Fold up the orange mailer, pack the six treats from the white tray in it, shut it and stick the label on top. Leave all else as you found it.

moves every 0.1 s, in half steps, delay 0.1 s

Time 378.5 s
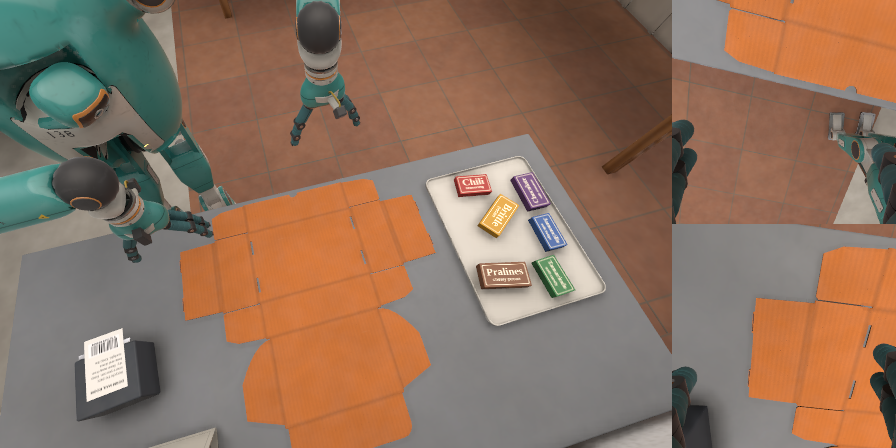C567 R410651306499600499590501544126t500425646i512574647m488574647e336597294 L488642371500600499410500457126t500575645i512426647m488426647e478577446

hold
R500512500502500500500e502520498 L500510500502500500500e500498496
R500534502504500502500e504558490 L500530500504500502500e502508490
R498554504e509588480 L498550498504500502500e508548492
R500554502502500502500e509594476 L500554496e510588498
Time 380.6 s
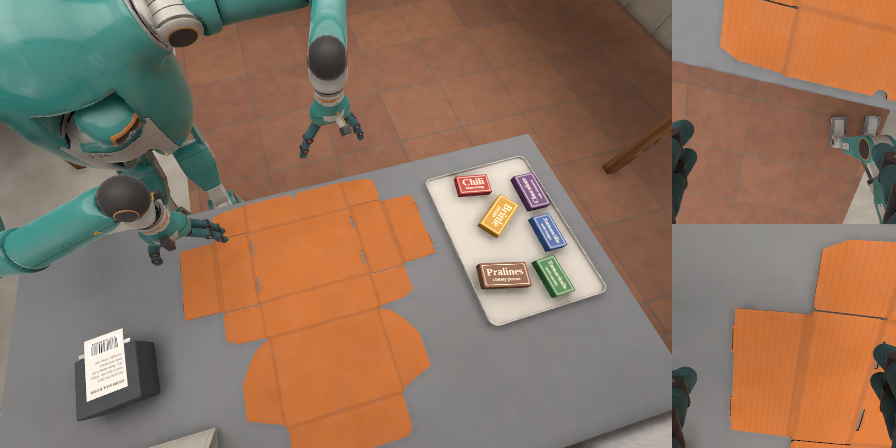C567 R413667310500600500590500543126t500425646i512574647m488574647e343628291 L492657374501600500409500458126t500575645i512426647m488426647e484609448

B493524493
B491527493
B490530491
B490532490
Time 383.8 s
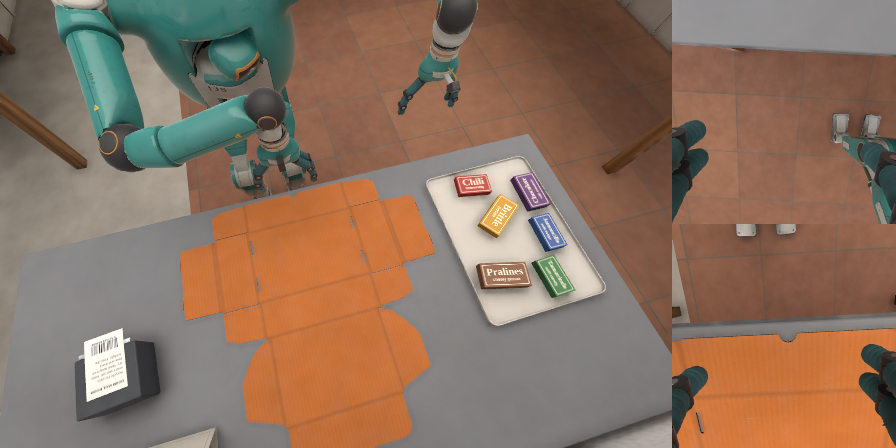C567 R464665353499600500596501528111t500435646i512563647m488563647e392627346 L552656403500600500404500473111t500565646i512436647m488436647e557608477

Rt500506500i500489500m500489500 Lt500494500i500511500m500511500
Rt500506500i500488500m500488500 Lt500494500i500511500m500511500
Rt500506500i500488500m500488500 Lt500494500i500511500m500511500
Rt500507500i500488500m500488500 Lt500493500i500511500m500511500
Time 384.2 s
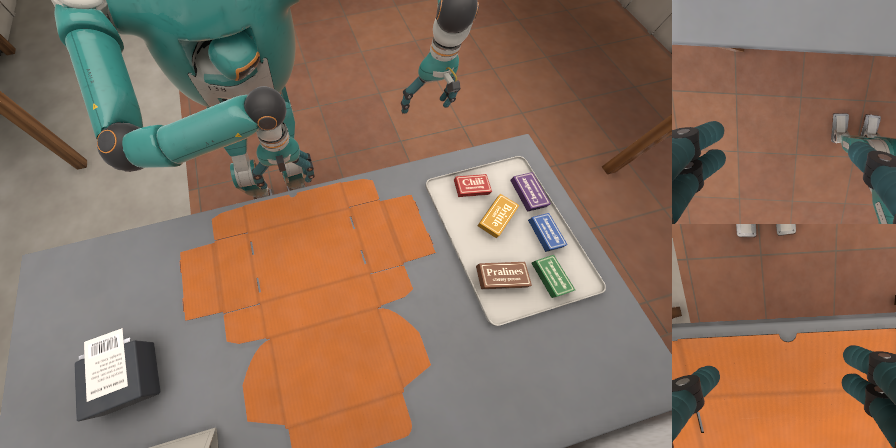C567 R464665353499600500596501528089t500444646i512550647m488550647e392626346 L553656403500600500404500473090t500557646i512449647m488449647e557608477

Rt500508500i500488500m500488500 Lt500492500i500511500m500511500
Rt500509500i500488500m500488500 Lt500492500i500511500m500511500
Rt500509500i500488500m500488500 Lt500491500i500512500m500512500
Rt500509500i500495500m500495500 Lt500491500i500512500m500512500
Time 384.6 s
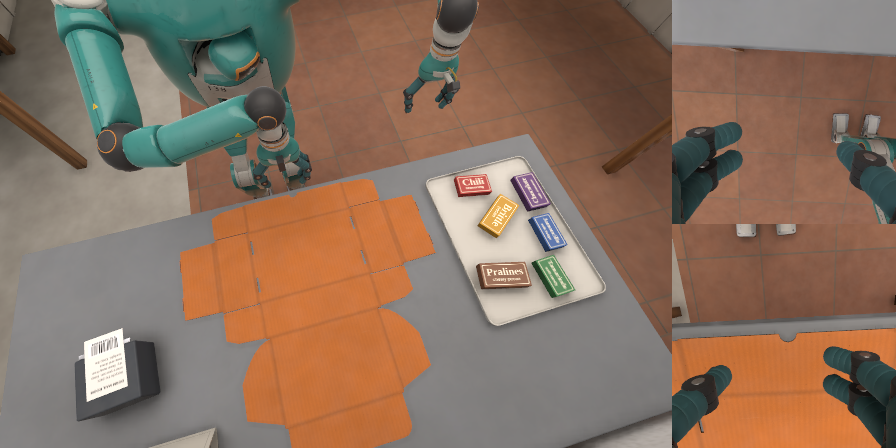C567 R464665353499600500596501528065t500453646i512535647m488535647e392626346 L553656403500600500404500473068t500547646i512463647m488463647e557608477

Rt500509500i500495500m500495500 L500502496498496500500t500491500i500512500m500512500
Rt500512500 L500504490496492500500t500489500i500506500m500506500e500514496
Rt500502500i500498500m500498500 L499508486494490502500t500488500i500505500m500505500e500520496
Rt500511498i500489498m500489498 L497510482492486504500t500487500e500522496
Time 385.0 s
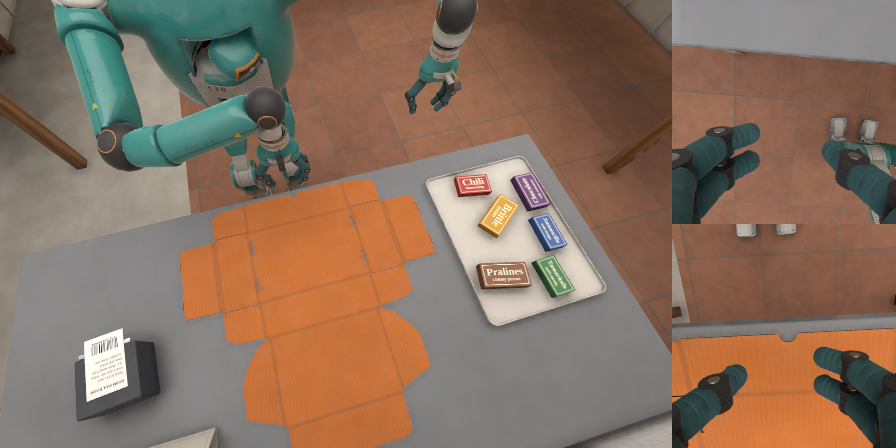C567 R464665353499600500596501528047t500465646i512529647m488529647e392626346 L553656402500600497405500470044t500535646i512474647m488474647e558609477

Rt500505500i500499500m500499500 L495512476492480504500t500494498i500507498m500507498e500528490
Rt500511498i500493499m500493499 L494514468490478504500t500497500i500501500m500501500e501532488
Rt500500501i500504501m500504501 L490516459488476503500t500497500e499538480
L484520455486472505500e499542480
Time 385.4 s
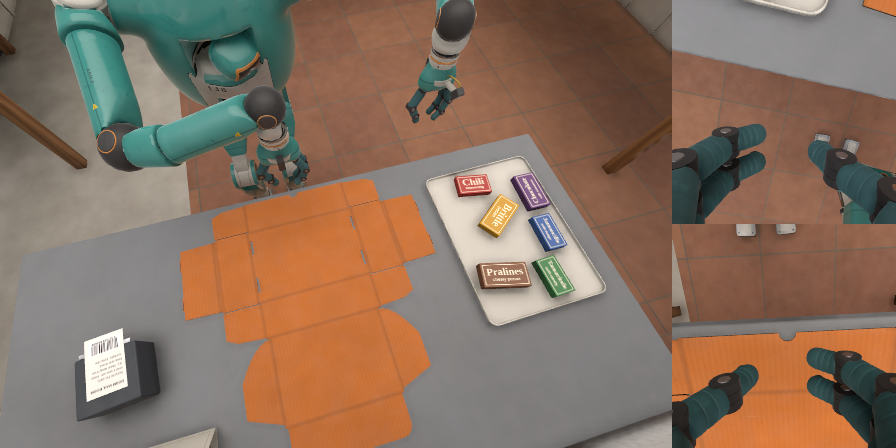C567 R464665353499600500596501528033t500474644i512524646m488524646e392626346 L551660396498600490410494456031t500526645i512478646m488478646e558615475

Rt500497501 L481516445484472509500t500498500i500499500m500499500e497542472
L475518441485472511500e498544466
L469514430485472513500e496542456
L464518426487472517500e496540450
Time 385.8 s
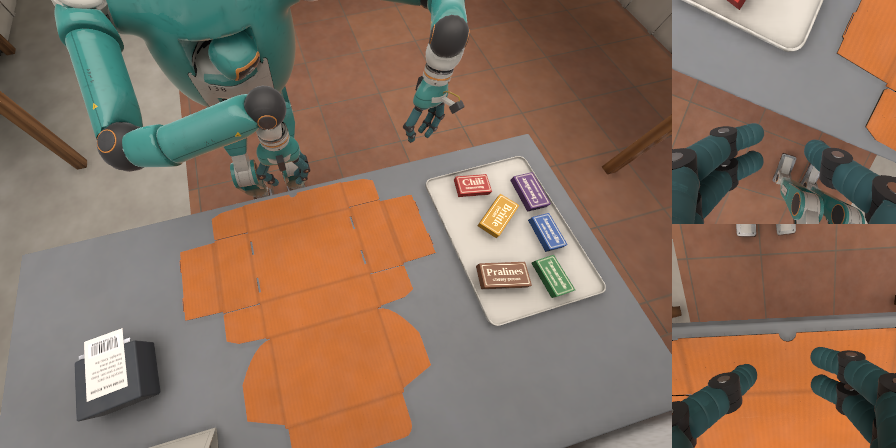C567 R464665353499600500596501528039t500471646i512528647m488528647e392626346 L546663383495598479423482439030t500524646i512477647m488477647e557624468

L460512422489472519500
L456512420493474520500
L454510418495478522500e495514432
L454510420499480522500e497500432
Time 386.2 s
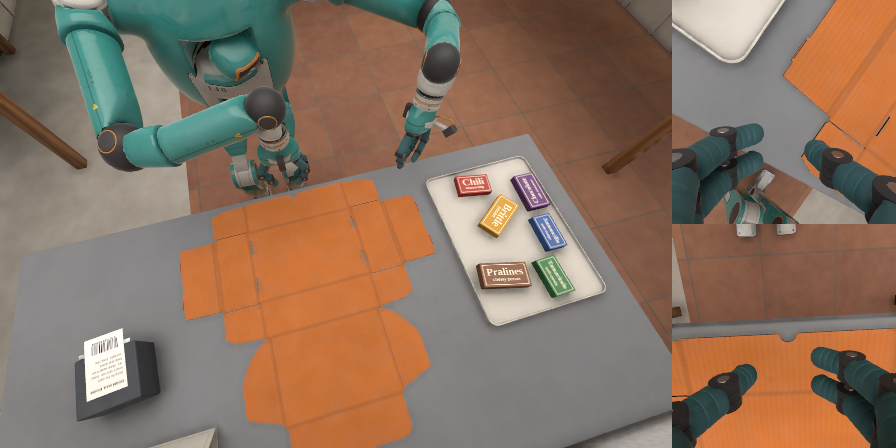C567 R464665353499600500596501528040t500471646i512528647m488528647e392626346 L537666365485594471440468427030t500524646i512477647m488477647e556631455

L458508422503478522500e497490430
L462508424505478522500e495484430
L468504426505478518500e495476434
L473500429505476516500e493472436
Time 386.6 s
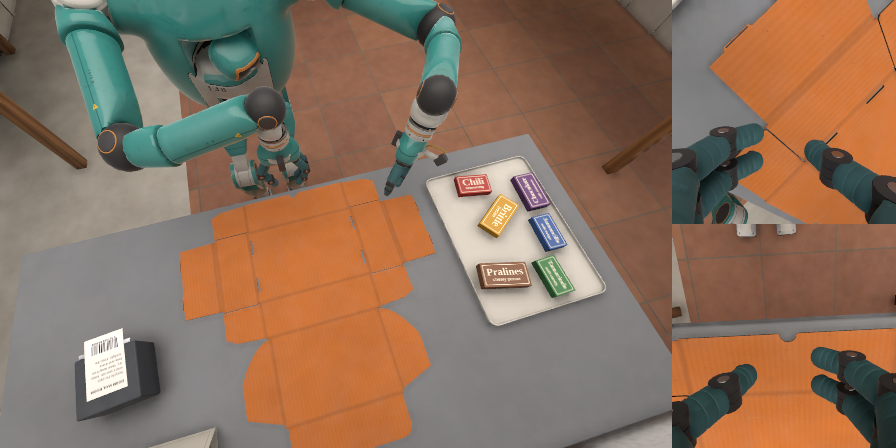C567 R464665353499600500596501528040t500471646i512528647m488528647e392626346 L528668348475592470459462417030t500524646i512477647m488477647e556630439

L479498431507474514500e493466438
L487494433506474510500e491462441
L493490438506474508500e491460447
L501484440504472506500e490456451
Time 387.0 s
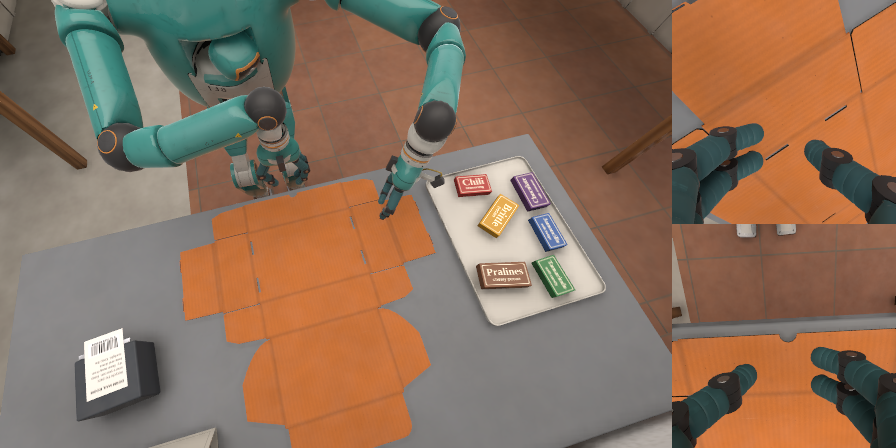C567 R464665353499600500596501528040t500471646i512528647m488528647e392626346 L524667333472591470480464409030t500524646i512477647m488477647e554623425

L507484442504470504500e488456455
L513476445502470504500e488454459
L518474449500472502500e488454465
L522474453498474500500e488456467
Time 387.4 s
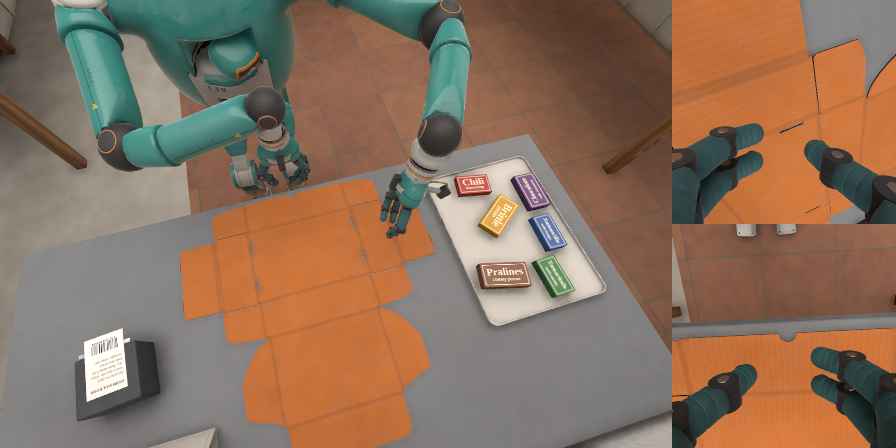C567 R464665353499600500596501528040t500471646i512528647m488528647e392626346 L526663320475591467502466406030t500524646i512477647m488477647e551613414

L524468455498474500500e487456473
L526470461498474500500e489460477
L528468465496478500500e491462484
L527468471494480498500e492466490
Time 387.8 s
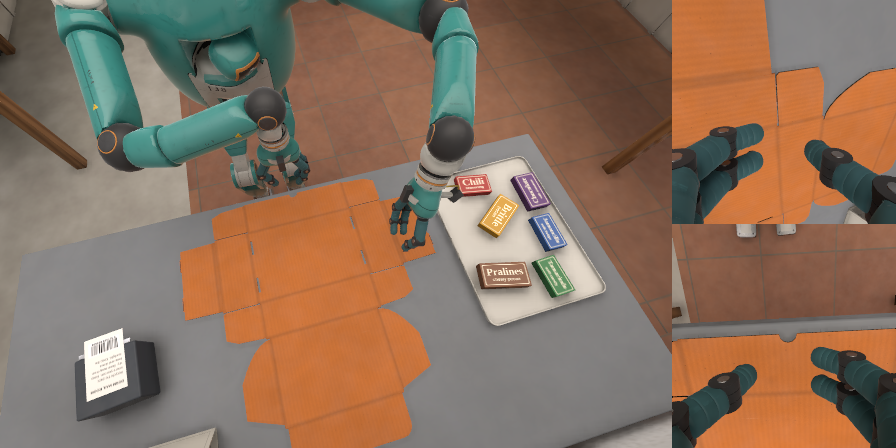C567 R464665353499600500596501528040t500471646i512528647m488528647e392626346 L531656310482590461520465409030t500524646i512477647m488477647e548604408

L525468475496482498500e490468490
L523474479496484498500e492476492
L517482485496488500500e496484496
L512484491498492500500e496486496
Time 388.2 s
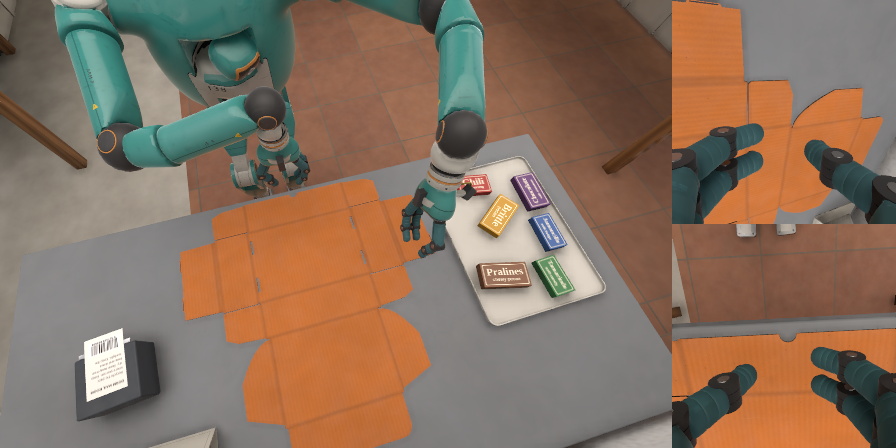C567 R464665353499600500596501528040t500471646i512528647m488528647e392626346 L537650305488589456531462413030t500524646i512477647m488477647e546597406

L508488494498494500500
L502496496
hold
hold
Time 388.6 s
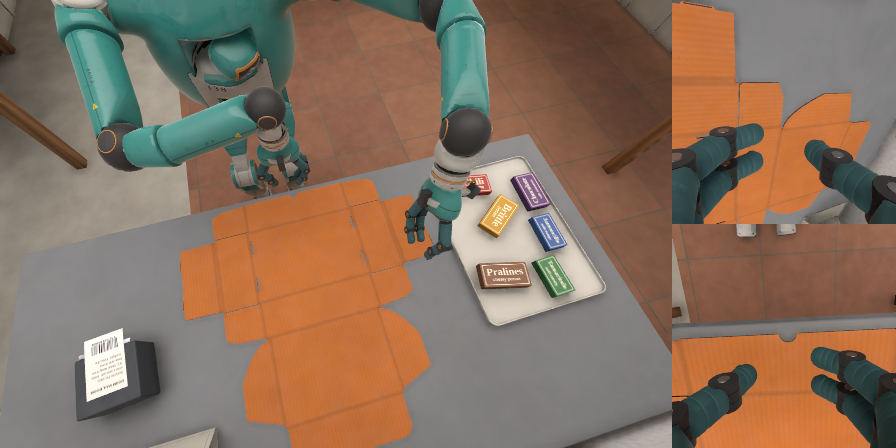C567 R464665353499600500596501528040t500471646i512528647m488528647e392626346 L538648304489589455534461415030t500524646i512477647m488477647e546595405

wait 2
R502500496498500498500
R507504488494504496500
R509506478490506494500
R514506467486508491500
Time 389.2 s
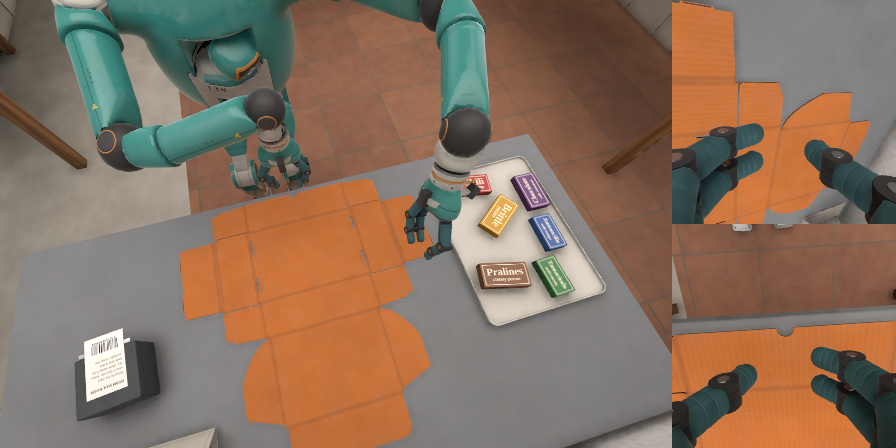C567 R465666351502600497597499526040t500471646i512528647m488528647e392626346 L538648304489589455534460415030t500524646i512477647m488477647e546595405

R518508455483510489500e492490494
R523506443477510485500e488486491
R525502431471510481500e486486491
R528498421467510478500e484488491
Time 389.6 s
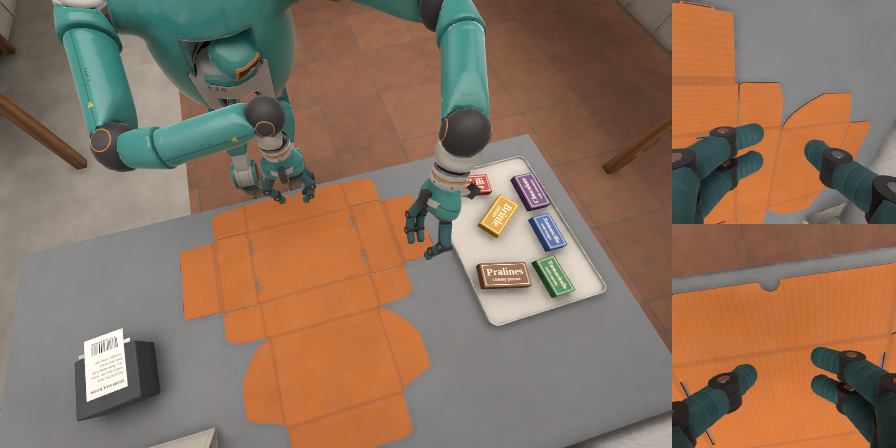C567 R470667340511598482598493520040t500471646i512528647m488528647e390624345 L538648304489589455534461415030t500524646i512477647m488477647e546595405

R528492413463508476500e482488491
R529484405459506472500e478486491
R527472399455502470500e475482489
R527462399451496472500e475482489
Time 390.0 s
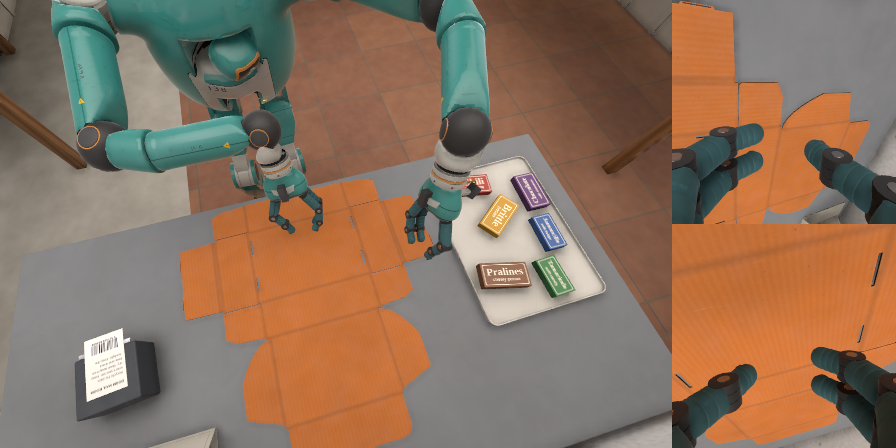C567 R476664320527585454596479518040t500471646i512528647m488528647e387621343 L538648304490588455534460415030t500524646i512477647m488477647e546595405

R527452403447490471500e475482489
R526442411445484473500e470478491
R524438425445476477500e470478491
R523436439445470481500e468478490
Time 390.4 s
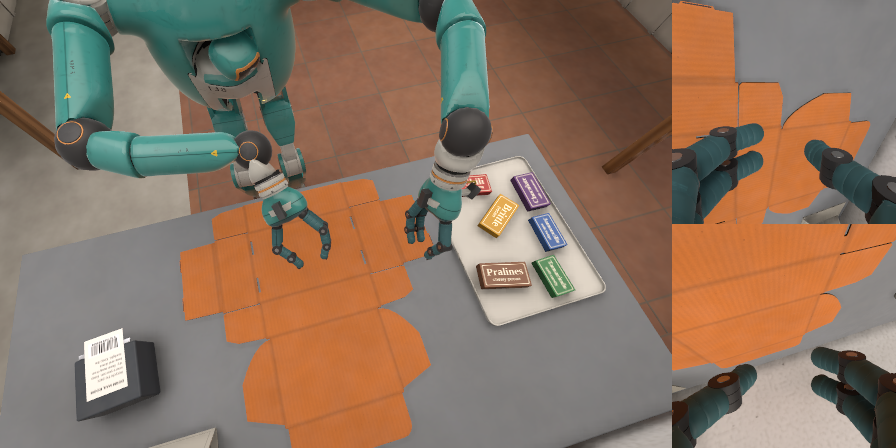C567 R483652299547555430589471536040t500471646i512528647m488528647e382617341 L538648304489589455534460415030t500524646i512477647m488477647e546595405

R520442457447462487500e466478490
R515450475448456495500e464476492
R510468492452452504500e464476494
R504484502462452504500e462486496
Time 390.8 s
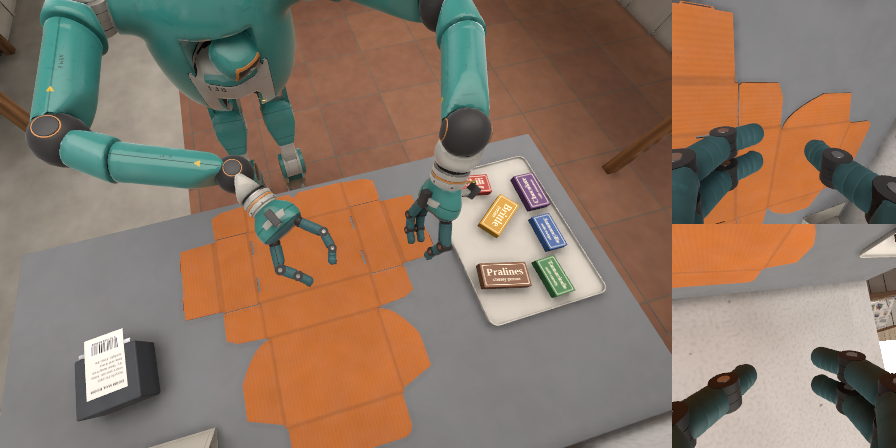C567 R487640291570523433571486569040t500471646i512528647m488528647e375611339 L538648304489589455534460415030t500524646i512477647m488477647e546595405

R492494500480458499500e458506498
R484490495490462500500e456516500
R488472503484460505500e464504500
R489464512477458511500e472490499
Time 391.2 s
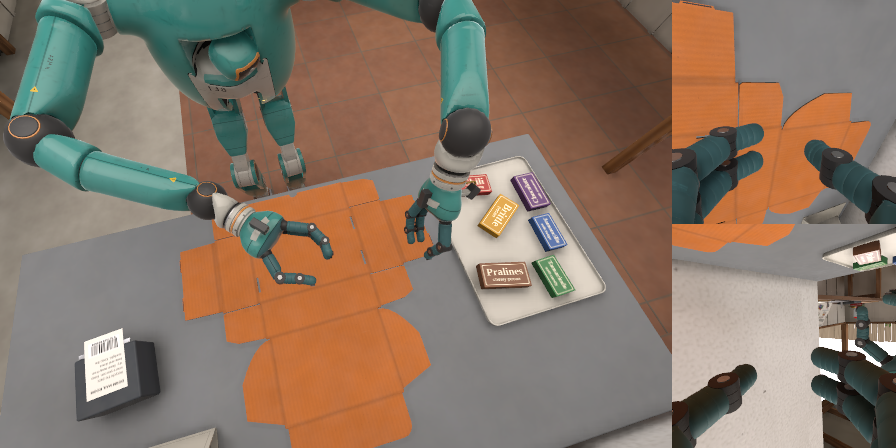C567 R486637291588515455545500589040t500471646i512528647m488528647e366611338 L538648304489589455534461415030t500524646i512477647m488477647e546595405

R485472513477460519500
R472492507479466529500
R460500496478470533500e478484501
R449514488482476537500e478492503
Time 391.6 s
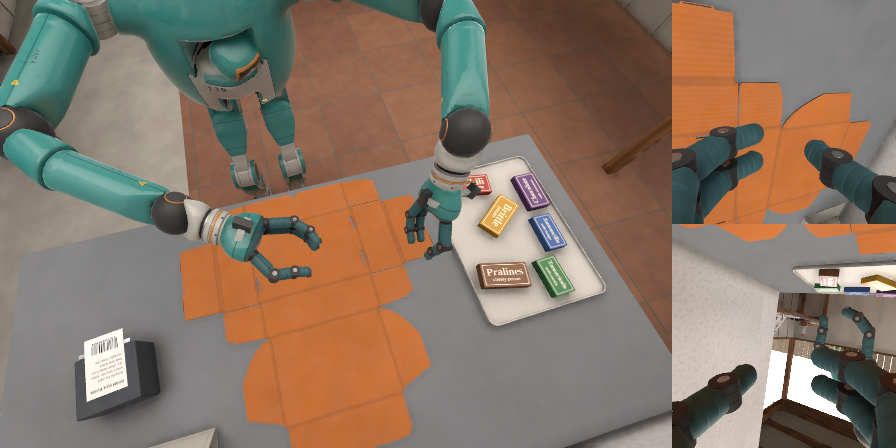C567 R482632294594525478517522596040t500471646i512528647m488528647e360607338 L538648304489589455534460415030t500524646i512477647m488477647e546595405

R437526479486484541500e480490501
R431522471486490543500e480484503
R425530468488496545500e484484501
R421534468490500548500e488478501
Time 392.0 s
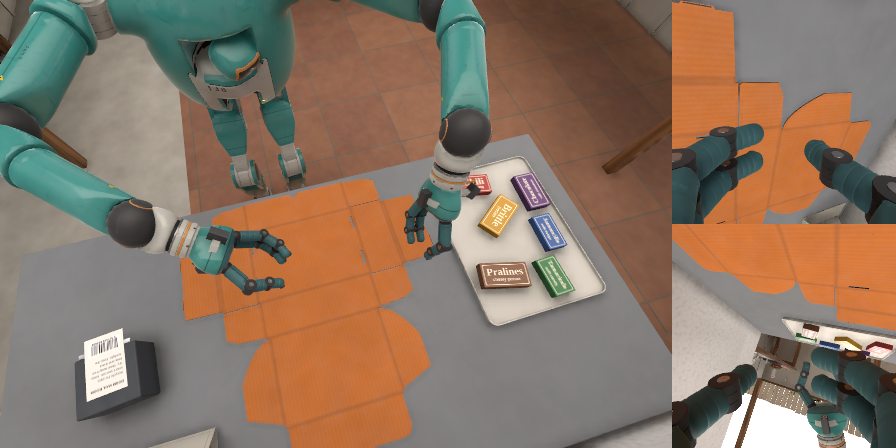C567 R467638289585551484497535594040t500471646i512528647m488528647e356605339 L538648304489589455534461415030t500524646i512477647m488477647e546595405

R419538468492502550500e494478500
R420530466492506548500e496478500
R420522466492508544500e496480502
R425512468494510538500e498480502
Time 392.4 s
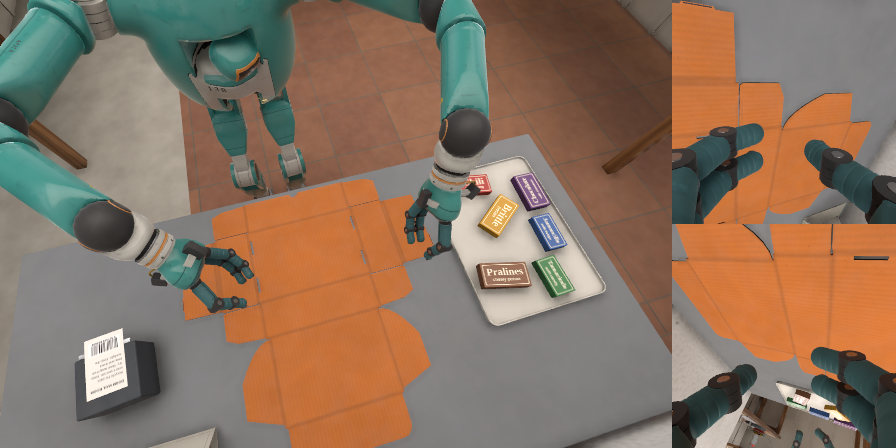C567 R449646281561576477487538591040t500471646i512528647m488528647e353600339 L538648304489589455534461415030t500524646i512477647m488477647e546596405

R431508471494512534500e498484502
R439508475495510530500e500488500
R451500478495510522500e498488502
R461500484497508516500e498492500
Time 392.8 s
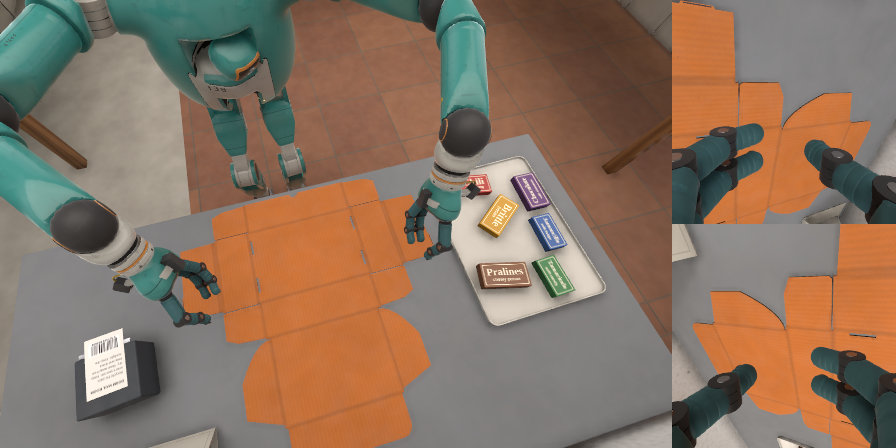C567 R434648275540587470485539591040t500471646i512528647m488528647e352597339 L538648304489589455534461415030t500524646i512477647m488477647e546595405

R472498491497506512500e498498500
R486500495e500498500
hold
hold
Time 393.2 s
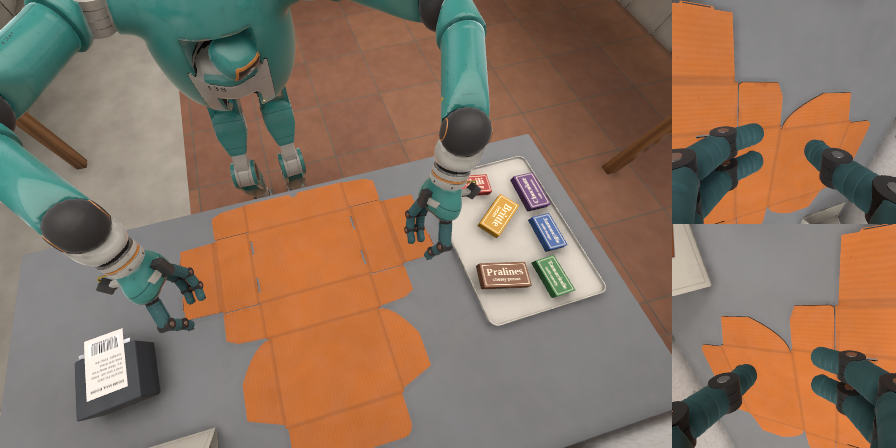C567 R429647272533588467485540591040t500471646i512528647m488528647e352596339 L538648304490588455534460415030t500524646i512477647m488477647e546595405

hold
hold
R500530494500500502500 L504530496
R501562488 L506562490
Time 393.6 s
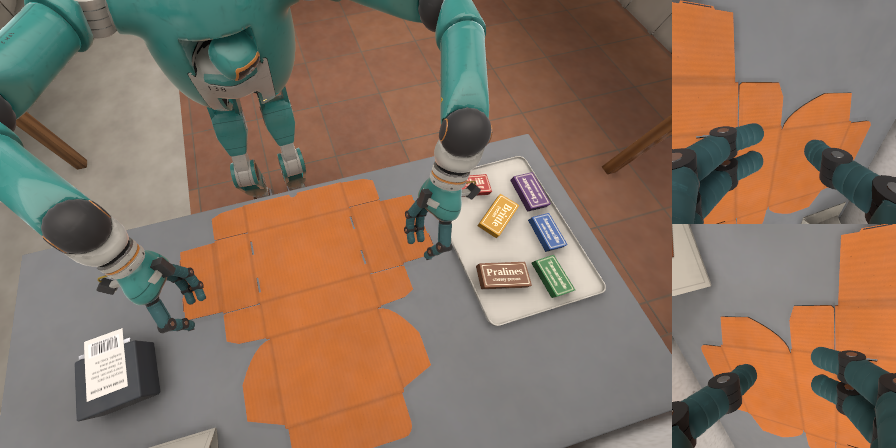C567 R429648272533588467485540591040t500471646i512528647m488528647e352596339 L538648304489588455534460415030t500524646i512477647m488477647e546595405

R501580486 L507580486
R499576486 L507576486
R497574488 L507574488500500498500
R498572490 L507572488
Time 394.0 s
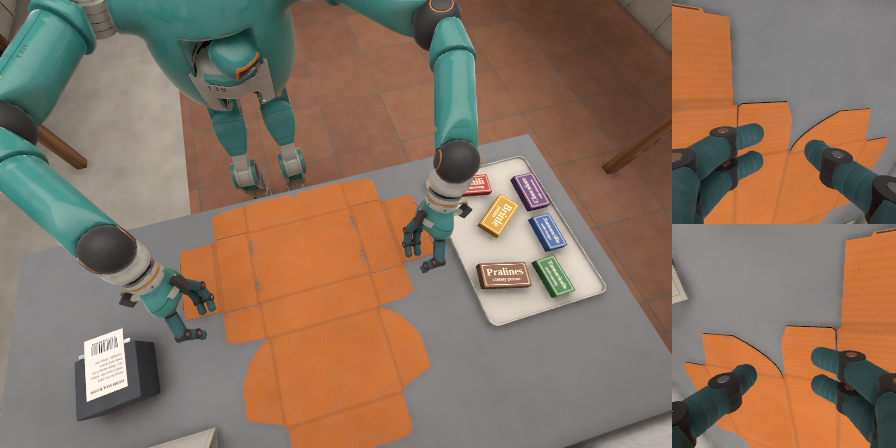C567 R429665269532589467485539591040t500471646i512528647m488528647e355603339 L540665301489589455534461415030t500524646i512477647m488477647e544603402

R500568490 L504568490
R500562494 L502560494
R500550498 L500548498
R502538502 L496538502
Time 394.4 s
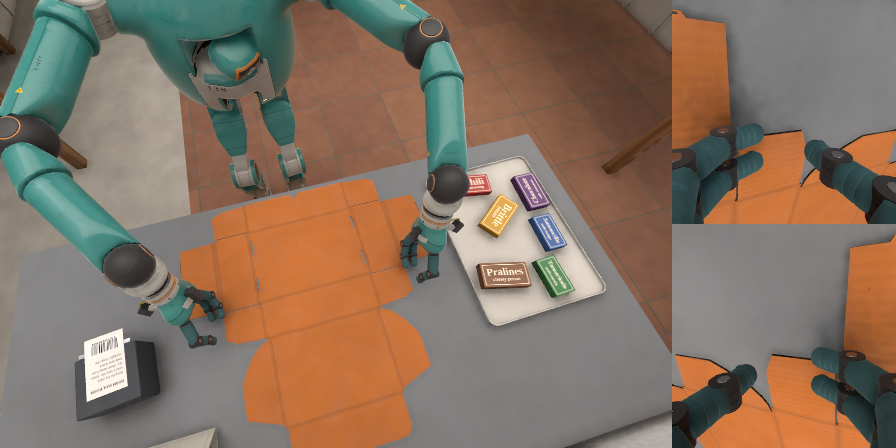C567 R429679268532589467485539591040t500471646i512528647m488528647e358612339 L541679299490589455534461415030t500524646i512477647m488477647e541611399

R500520502 L496522502
R500512502
Ri500504501 Li500496502
Li500495502
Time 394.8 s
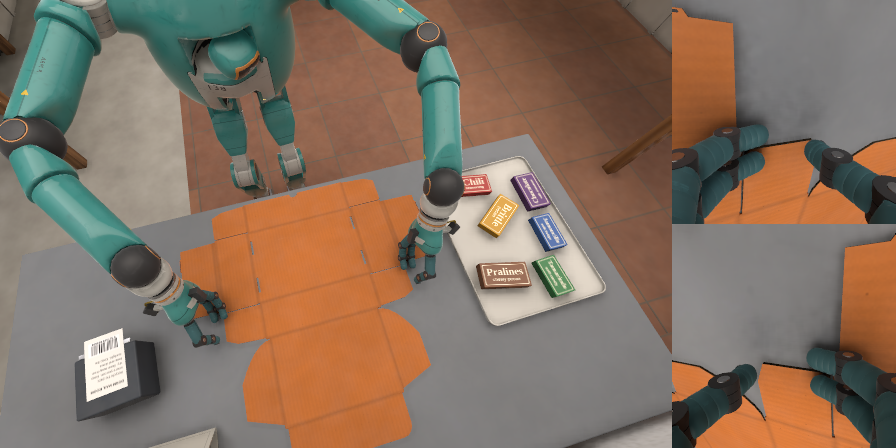C567 R429682268532589467485540591037t500471646i512524645m488527646e359614339 L540682300490589455534460415027t500524646i512481645m488478646e540613398

Ri500506502 Li500494503m500498501
R504504504i500507502 L494504504i500493503
R504500510i500508503 L488502509i500492503
R493498522i500509503m500503501 L477500519i500491503m500497501
R476498531i500509503m500502500 L468502531i500490503
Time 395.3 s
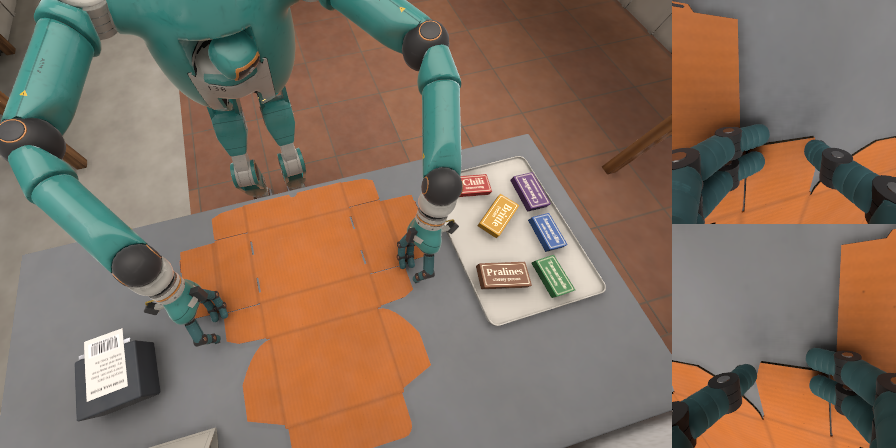C567 R429682269532589467485539591037t500471646i512524645m488527646e358614339 L539682300490589455534460415027t500524646i512481646m488478646e541613399

R460500538i500509502 L460504540
R452502546m500499500 L452504546i500490502m500500499
R445504551 L445504551i500490502
R441504553i500507501 L443504557i500490502m500501500e523476531
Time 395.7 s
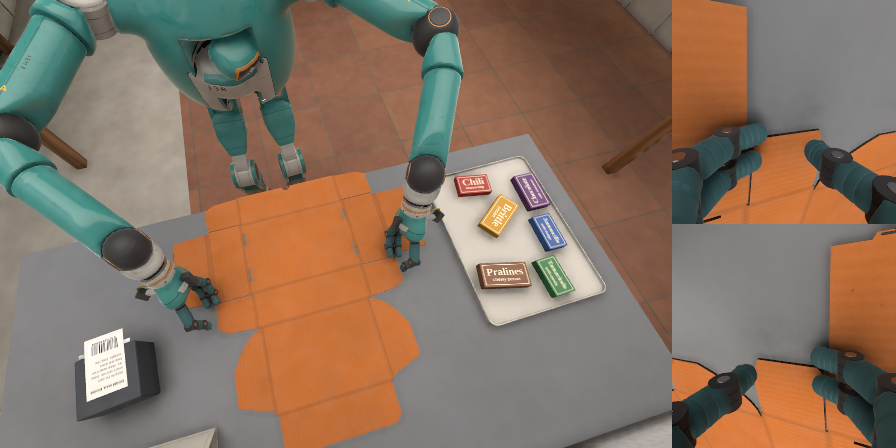C567 R422681277532589466485540591040t500471646i512528647m488529647e346611341 L531682308490589455534460415029t500524646i512479647m488476647e546609406

R439504555e429478525 L441506559i500490502e519478527
R441504557 L441506557e515484525
R443504553500498502500 L445506553
R448506550i500506500 L450506550
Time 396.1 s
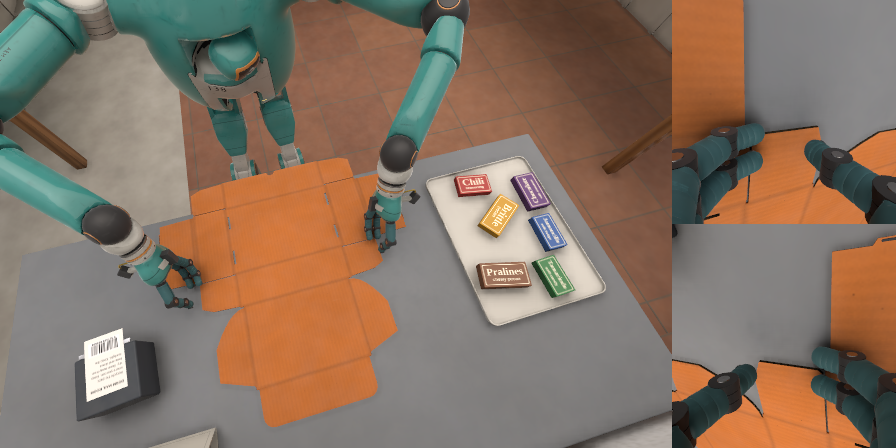C567 R410681289532589466485540591040t500471646i512529647m488528647e331607346 L519681320490588454534460415030t500524646i512477647m488477647e550604412

R456504542 L456506544
R464504532i500506500 L464506536i500490502
R479504519 L479506523i500489502
R492504508
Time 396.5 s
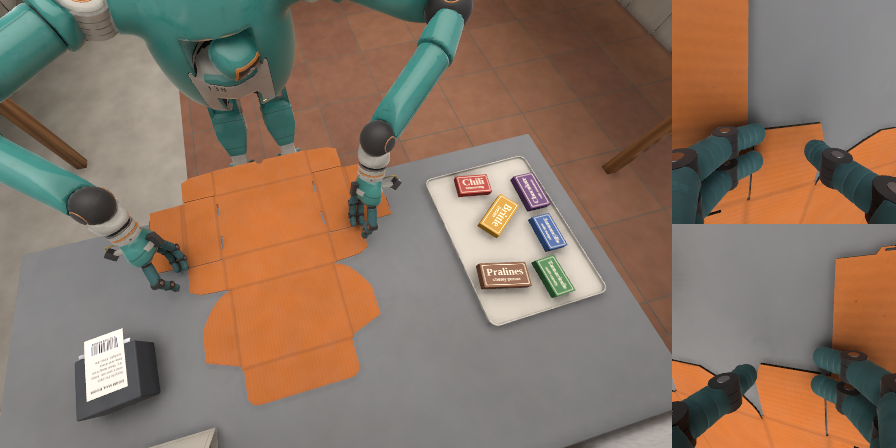C567 R401681297532589466484540590040t500471646i512529647m488528647e321604352 L509681329490589455534460415029t500524646i512478647m488477647e552604415

Ri500505501
hold
R500498504t500496500i500509501m500505500 L498504502t500504500i500485502m500496500
R511470521t500487500i500519500m500513500 L494486506502494500500t500512500i500475500m500488500
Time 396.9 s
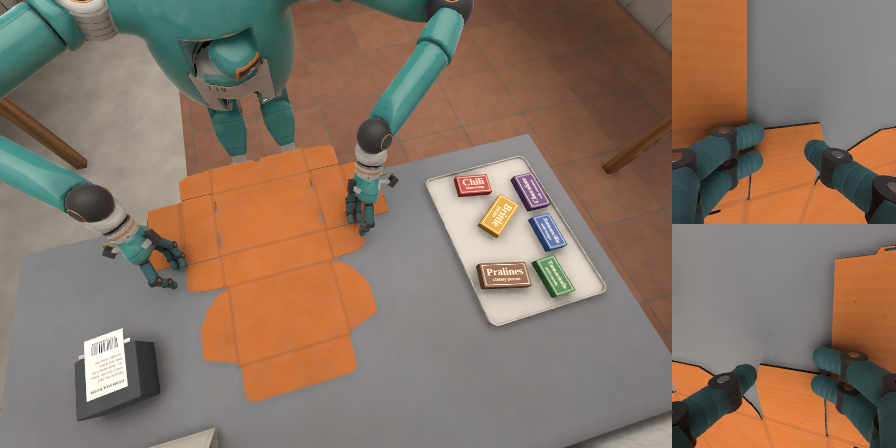C567 R400681298532589467484540590040t500471646i512529646m488528647e320604352 L508681329490589455534460415030t500524646i512478646m488477647e552604415

R526444541t500486500i500522500m500514500 L485470511506486502500t500516500i500468499m500484500
R541452560502500500500t500490500i500511500 L483474513508476504500i500472497
R550480575504500502500i500499500e521490487 L483490513508468506500i500492499
R556496581504500504500i500495500 L483500511510466506500i500508501
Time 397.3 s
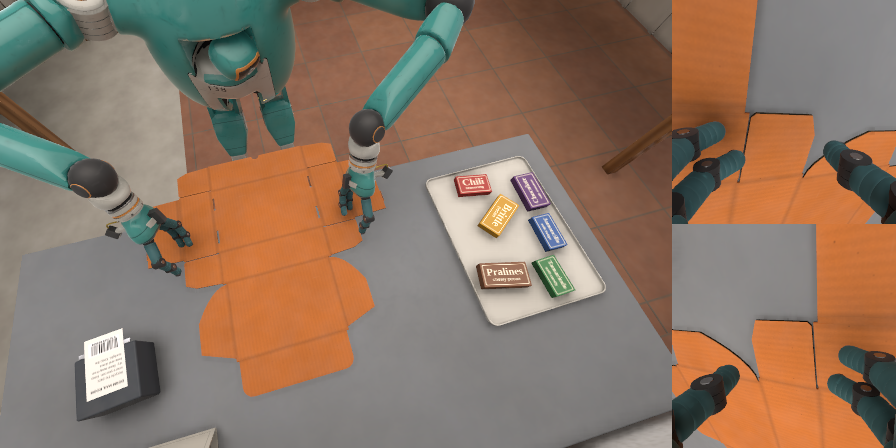C567 R406673309531589468484539591070t500457646i512548647m488541647e319601352 L506677332494590458546465418068t500539646i512447646m488462647e552602414

R558500583504500504500i500495500 L483502511512466507500i500513501
R558500583504500502500 L483502511512466507500i500511501e487498477
R558500583504498502500 L483502511510466506500
R558500583504498502500 L485502511510466504500
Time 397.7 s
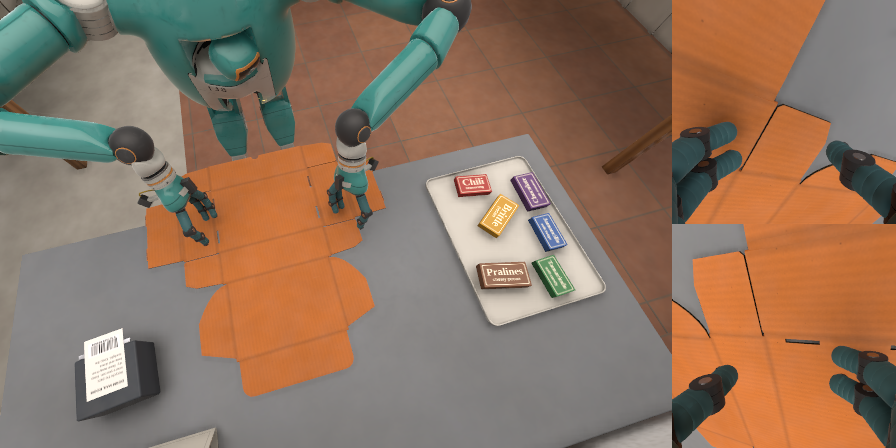C567 R419672327529591470483536592069t500457646i512543647m488542647e327602348 L502677334499593464567474431064t500541646i512458647m488461647e550602410

R560502585504500504500e572512469 L485504511512466507500i500501500
R560500583504500504500 L485502511512466507500
R558500583504498502500 L483502511512466507500
R558500585504498502500 L483502511510466506500
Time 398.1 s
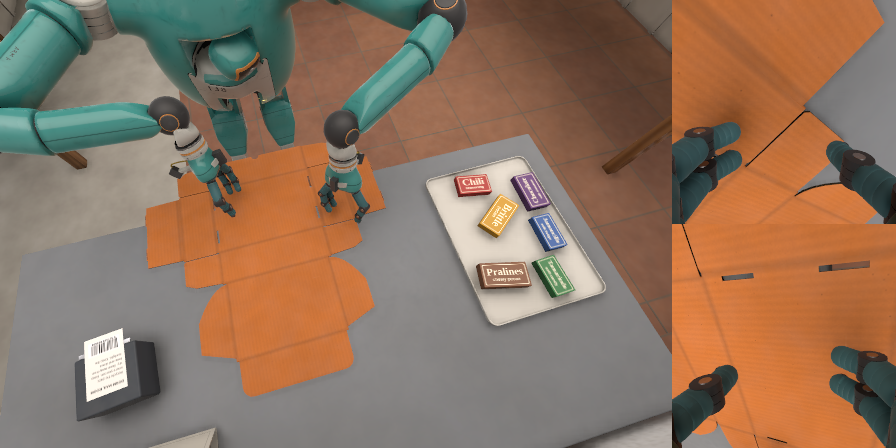C567 R431672346527592472481533592069t500457646i512543647m488542647e343606341 L499678337503596472584483449063t500541646i512460647m488461647e547603407

R558500585504500502500 L483502511510466506500
R558500585504500504500e605514491 L485504511512466507500
R558500585506498504500e606510499 L485504511512466505500
R558500583e608514509 L485502511512466505500
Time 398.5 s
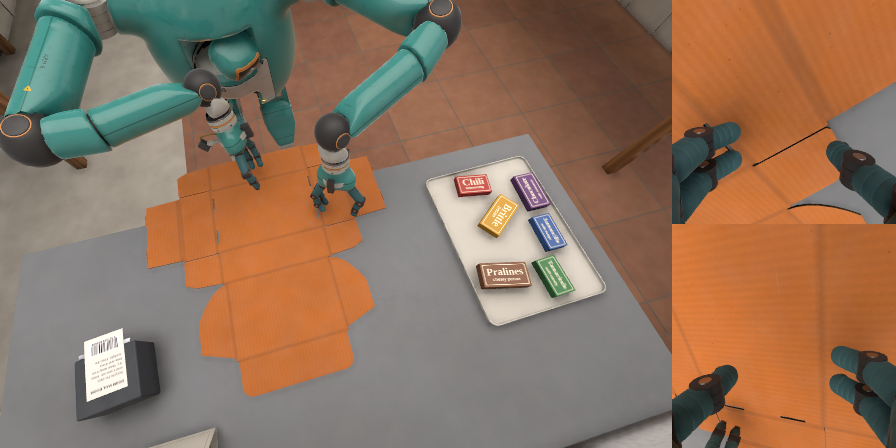C567 R444672364525594475480530593069t500457646i512543647m488542647e364610338 L495678340504598481596491472063t500541646i512460647m488461647e545605403

R558502581504500502500e605516517 L485502511510466506500
R559508571504500502500 L483502511510466506500
R559516559 L485502511512466507500
R560526543 L485504511512466507500
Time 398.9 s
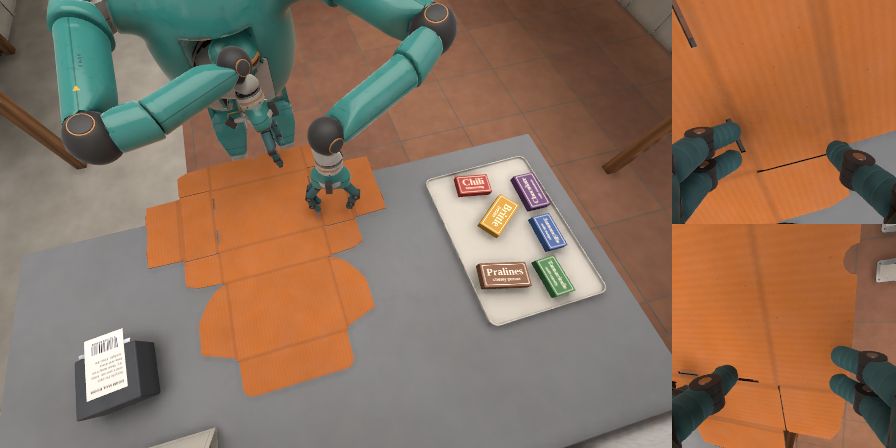C567 R456673381523595477479528594069t500457646i512543647m488542647e387613342 L492679343503599490600496497063t500541646i512460647m488461647e542606400

R557530531 L485504511510466506500
R535522516 L485508511510470506500
L488512509508474504500e494504494
R500500500 L492528506504484502500e494510494
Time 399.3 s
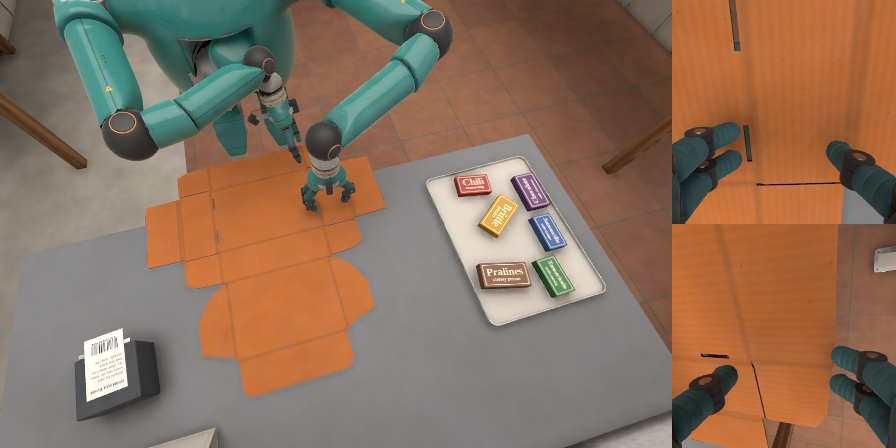C567 R466678386523595477479528594069t500457646i512543647m488542647e399618347 L489680345500600499598501521063t500541646i512460647m488461647e541608398

L498542502502494502500
L500532500
Lm500499500
L504522502
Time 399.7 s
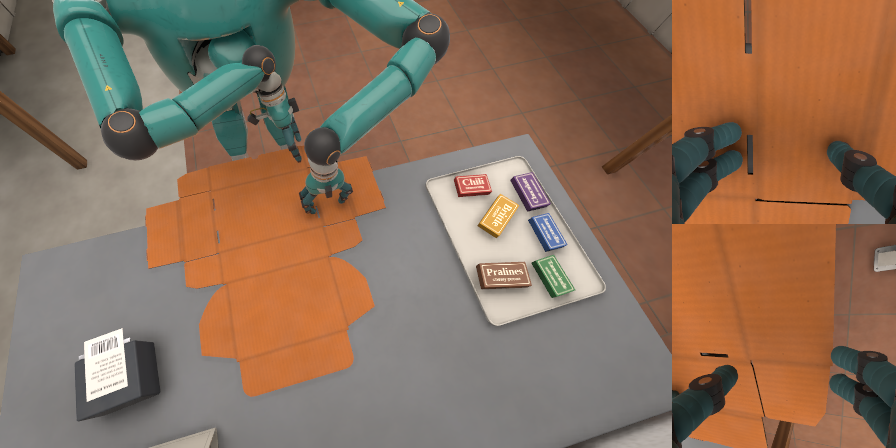C567 R466678387523595477479528594069t500457646i512543647m488542647e399618347 L488684346499600499596502526063t500541645i512461646m488461646e540609398

L504522502i500499500m500498500
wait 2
Li500499501m500498501
R504500496
hold
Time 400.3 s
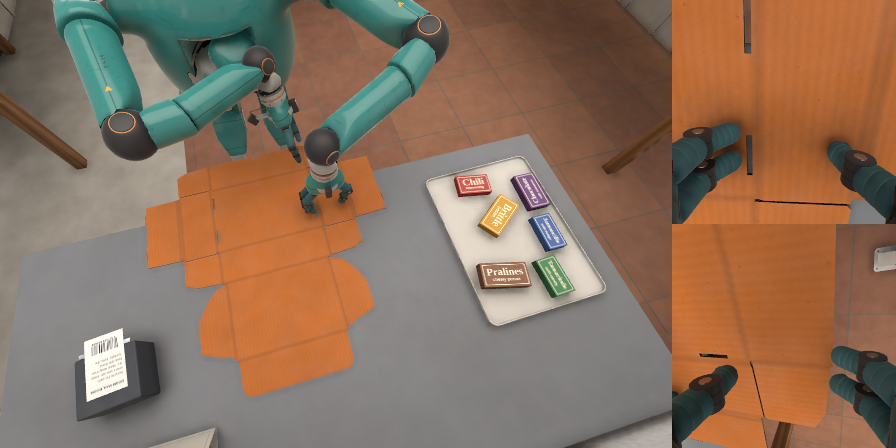C567 R466678387523595478479528594069t500457646i512543647m488542647e399619347 L488684346499600499596501526063t500541645i512460646m488461646e540609397

hold
hold
R492530506502498502500t500497500i500502500m500503500 Lt500501501m500497501
R488556509504498502500e492528504
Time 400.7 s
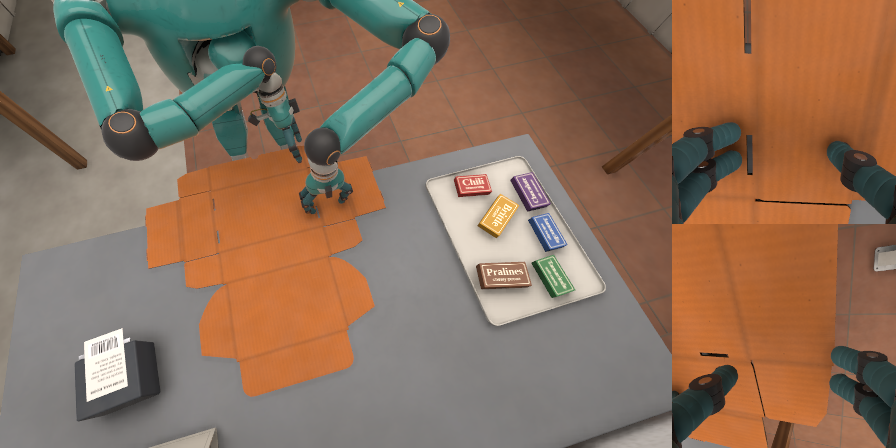C567 R466679387523595478479527594069t500456646i512543647m488542647e399619347 L488684346499600499596501526063t500541645i512460646m488461646e540609397

R494542498
R503514480 Li500498501
R505502472
R507494474t500504500i500496500m500496500
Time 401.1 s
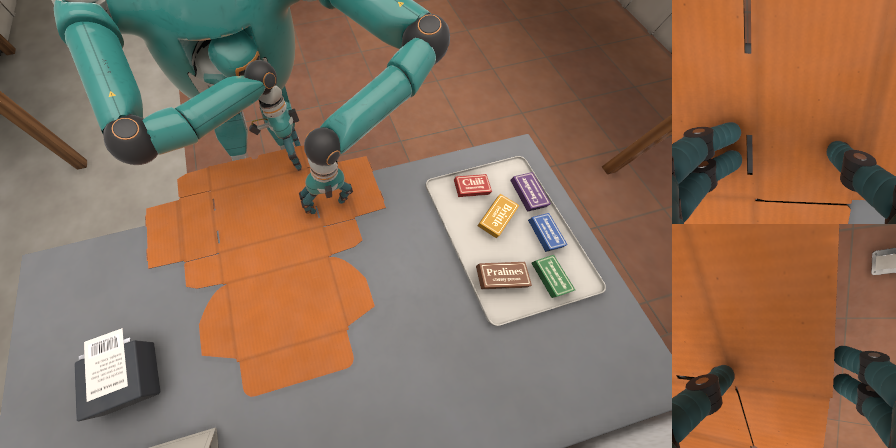C567 R465686385523595479478526594073t500454646i512544647m488545647e397622347 L488684346499600499596501526063t500541645i512460646m488461646e540609397

R507472476t500512500i500488500m500500499
R507448474i500500499m500500499 Lm500496501
R510428466494502498500t500512500m500499500 Li500498501
R514416455490502498500t500501500i500496500m500495501e499438488
